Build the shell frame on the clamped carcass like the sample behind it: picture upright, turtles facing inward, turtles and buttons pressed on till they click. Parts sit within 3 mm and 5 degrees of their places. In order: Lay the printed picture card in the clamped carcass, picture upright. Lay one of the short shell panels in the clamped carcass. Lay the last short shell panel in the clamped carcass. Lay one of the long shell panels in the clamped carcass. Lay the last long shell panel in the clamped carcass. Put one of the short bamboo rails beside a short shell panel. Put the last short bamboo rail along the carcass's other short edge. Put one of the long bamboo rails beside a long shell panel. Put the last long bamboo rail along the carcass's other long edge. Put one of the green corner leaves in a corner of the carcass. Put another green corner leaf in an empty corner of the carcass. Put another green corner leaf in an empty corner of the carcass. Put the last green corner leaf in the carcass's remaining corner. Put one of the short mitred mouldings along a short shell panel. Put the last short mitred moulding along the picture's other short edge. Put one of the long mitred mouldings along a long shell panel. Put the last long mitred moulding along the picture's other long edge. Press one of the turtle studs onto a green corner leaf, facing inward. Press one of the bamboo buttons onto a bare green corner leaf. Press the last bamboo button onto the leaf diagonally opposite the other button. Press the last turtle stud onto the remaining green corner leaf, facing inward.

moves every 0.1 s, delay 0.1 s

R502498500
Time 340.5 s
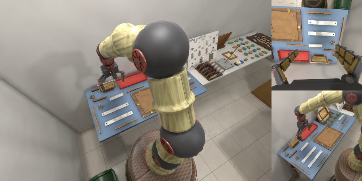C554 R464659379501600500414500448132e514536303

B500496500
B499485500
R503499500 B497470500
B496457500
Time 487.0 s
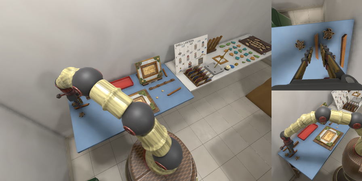C554 R387715371502600500461501592030e459584323

R502509500
R502506500
hold
hold
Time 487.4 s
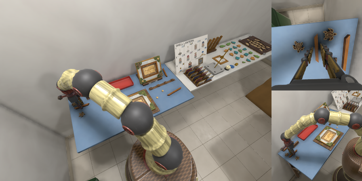C554 R387719371502600500461501592030e458586324

R501498500500500501470
hold
hold
hold
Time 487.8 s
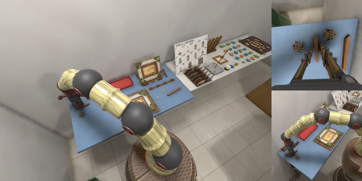C554 R387719371501600499461501592030e458586324

hold
hold
hold
hold
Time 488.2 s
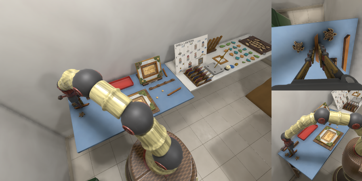C554 R387719371501600500461501592012e458586324

hold
hold
hold
hold
R502493499
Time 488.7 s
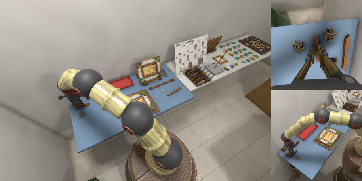C554 R387719371501600499461501592012e458586324

R503487499500499500500
R510480499500496500500
R521476498500491500500
R536473497500484500500
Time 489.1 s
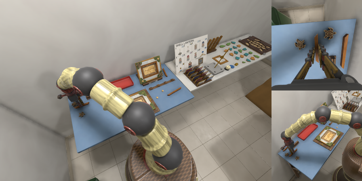C554 R390714371501600500458501591012e460583323

R549473496500478500500
R558479496500474500500
R560485496499472499500
R561492496499472499500
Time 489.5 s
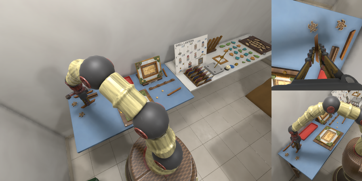C554 R409705369500600500431500572012e472568320

R560497496500472499500
R560499496500472499500
R561499495500472499500
R561498496500472499500
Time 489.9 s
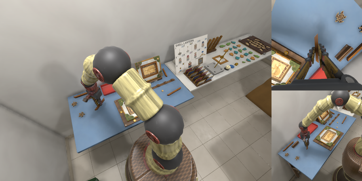C554 R434704368500600500408500539012e485559318

R561498496500472499500
R561499496500472499500
R561499496500472499500
R560499495500472499500
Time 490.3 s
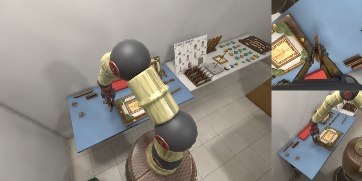C554 R458704366499600500400499500012e498552316

R558499496500473499500
R552502496500476499500
R542505497500481499500
R527507498501488499500
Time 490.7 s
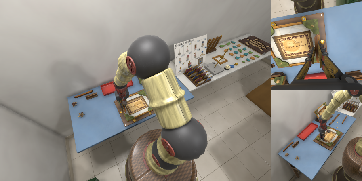C554 R480704364499600499407499464012e509548314

R514509500500493499500
R505508500500497499500
R502505500
R501501500
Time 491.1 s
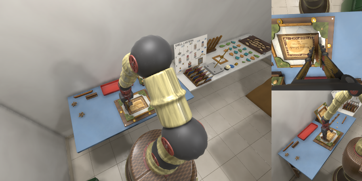C554 R485708364500600499410500456012e511550315

hold
hold
R501502500
R501505500
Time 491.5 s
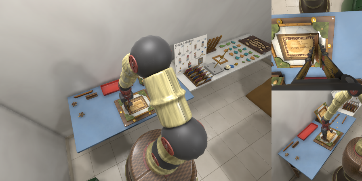C554 R485709364500600499410500456012e511550316

R501506500
R500505499
R500503498
R500502498
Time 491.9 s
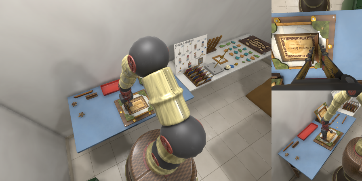C554 R485711364500600499410500456012e510551317

R500502499
R500503499
R500504499
R500504499
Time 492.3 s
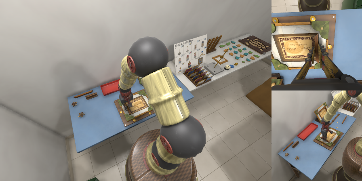C554 R485712364500600500410500456012e509552318

R500505499
R500506499
hold
hold
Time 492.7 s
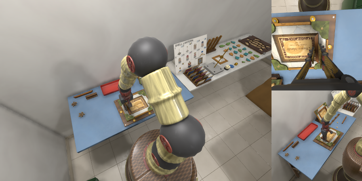C554 R484712364500600500410500456012e509552319

hold
hold
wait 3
R500501500
R501493500
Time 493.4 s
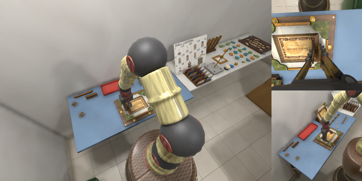C554 R484713364500600499410500456012e508553320

R502489500499500499500
R503488501498499498500
R503492500
R501496500499500499500
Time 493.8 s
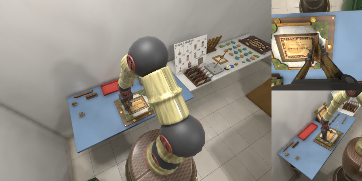C554 R485711364502600497410501456012e510552318

R501498500
hold
hold
hold
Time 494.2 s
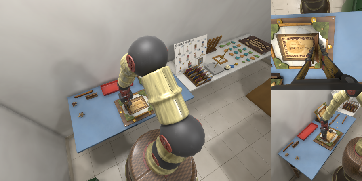C554 R485710364503600496410501456012e510551318

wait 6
R501500500
R501502500
R501503499
R500503499
R499502499
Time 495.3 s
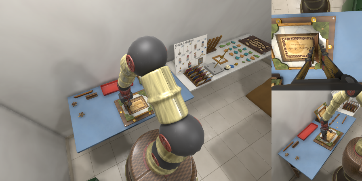C554 R485711364503600496410501456012e509552319

R500501499
R500501499
R501502499
R501502499
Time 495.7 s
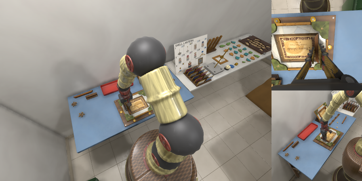C554 R485712364503600496410501456012e508553319

R501502499
R501502499
hold
hold
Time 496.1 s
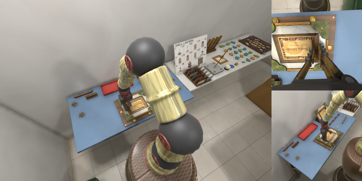C554 R484713364503600497410501456012e508553320

R501500499
R501499499499500500510
R501499499499500500509
hold
hold
